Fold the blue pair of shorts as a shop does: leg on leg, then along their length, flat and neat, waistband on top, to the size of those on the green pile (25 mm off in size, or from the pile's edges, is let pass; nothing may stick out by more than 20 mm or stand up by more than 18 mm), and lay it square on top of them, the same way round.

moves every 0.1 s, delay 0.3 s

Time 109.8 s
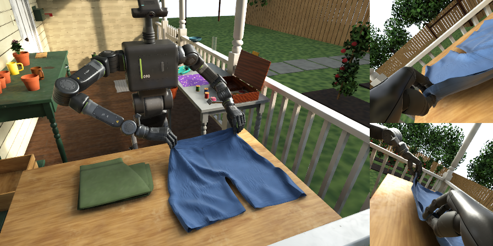C530 R483668491550585516587451494000t515554619i528555625m502558626r487551622l472552609e372599489 L565668517512592462472540587000t515451621i523442627m505442625r487450622l472448609e557642634

R491520529491491506500 L491521525509500503500
R492516523493493505500 L492516520507500503500
R494510515496495504500 L494510514505500502500
R497506508498497502500 L497505507503500501500e503494503
hold
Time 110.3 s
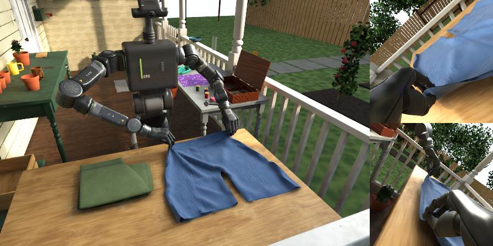C530 R478681508536593508591464518000t515554619i528555625m502559626r487551622l472552609e375602489 L560681533507597478470524592000t514451621i523442627m505442626r487450622l472448609e553638644

R499500500 L500499500501500500500
hold
hold
hold
hold
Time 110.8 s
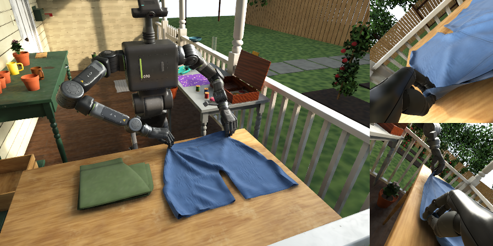C530 R477682510534594508592465521000t515554619i528555625m502559626r487551622l472552609e376602489 L560682535506598480470521593000t514451621i523442627m505442626r487450622l472448609e554636645

R500500499 L500499498
R500500498 L500500497
L500500498
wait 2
R500500500 L500499500499500500500
R501500500 L502500501498500499500
